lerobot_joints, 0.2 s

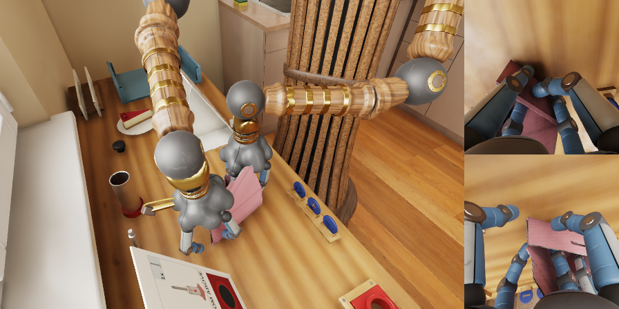R joints 17 65 -95 54 80 -78 -134, 755 -88 51, -17 4 -98, -98 13 18, 72, tips 0 -60 179, 33 0 178, -1 32 190, -34 0 179. L joints 12 33 -67 85 31 -97 52, 594 -74 34, 0 0 -100, -100 6 0, 1, tips 0 -6 162, 26 -6 188, 1 -27 185, -32 -2 189. Torso joints 548. Base. Camera 1063 135 646, -64 -34 -69, -44 90 -4
{"right_j1.pos": 17.2, "right_j2.pos": 64.9, "right_j3.pos": -94.6, "right_j4.pos": 53.7, "right_j5.pos": 79.8, "right_j6.pos": -78.1, "right_j7.pos": -133.9, "right_grip.pos": 37, "right_thumb_x.pos": 0.0, "right_thumb_y.pos": -59.7, "right_thumb_z.pos": 179.2, "right_index_x.pos": 33.2, "right_index_y.pos": -0.2, "right_index_z.pos": 177.9, "right_middle_x.pos": -1.2, "right_middle_y.pos": 32.1, "right_middle_z.pos": 189.7, "right_ring_x.pos": -34.1, "right_ring_y.pos": -0.2, "right_ring_z.pos": 178.7, "left_j1.pos": 12.1, "left_j2.pos": 33.1, "left_j3.pos": -67.4, "left_j4.pos": 84.7, "left_j5.pos": 30.6, "left_j6.pos": -97.4, "left_j7.pos": 52.3, "left_grip.pos": 1, "left_thumb_x.pos": 0.0, "left_thumb_y.pos": -6.2, "left_thumb_z.pos": 162.3, "left_index_x.pos": 25.8, "left_index_y.pos": -5.7, "left_index_z.pos": 188.5, "left_middle_x.pos": 0.6, "left_middle_y.pos": -27.2, "left_middle_z.pos": 184.9, "left_ring_x.pos": -31.8, "left_ring_y.pos": -2.3, "left_ring_z.pos": 189.3, "t1.pos": 548.4, "forward.pos": 0.0, "left.pos": 0.0, "turn_left.pos": 0.0}

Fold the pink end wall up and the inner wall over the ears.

{"right_j1.pos": 17.1, "right_j2.pos": 64.8, "right_j3.pos": -94.5, "right_j4.pos": 53.5, "right_j5.pos": 79.8, "right_j6.pos": -78.1, "right_j7.pos": -134.0, "right_grip.pos": 37, "right_thumb_x.pos": 0.0, "right_thumb_y.pos": -59.5, "right_thumb_z.pos": 179.2, "right_index_x.pos": 35.1, "right_index_y.pos": 0.0, "right_index_z.pos": 178.4, "right_middle_x.pos": -1.8, "right_middle_y.pos": 31.5, "right_middle_z.pos": 189.7, "right_ring_x.pos": -34.6, "right_ring_y.pos": 0.0, "right_ring_z.pos": 178.7, "left_j1.pos": 11.7, "left_j2.pos": 33.3, "left_j3.pos": -67.1, "left_j4.pos": 83.8, "left_j5.pos": 31.4, "left_j6.pos": -97.5, "left_j7.pos": 52.1, "left_grip.pos": 0, "left_thumb_x.pos": 0.0, "left_thumb_y.pos": -15.6, "left_thumb_z.pos": 158.7, "left_index_x.pos": 25.4, "left_index_y.pos": -8.3, "left_index_z.pos": 188.2, "left_middle_x.pos": 0.3, "left_middle_y.pos": -15.3, "left_middle_z.pos": 180.5, "left_ring_x.pos": -32.0, "left_ring_y.pos": -2.2, "left_ring_z.pos": 189.5, "t1.pos": 548.3, "forward.pos": -0.1, "left.pos": 0.0, "turn_left.pos": 0.0}
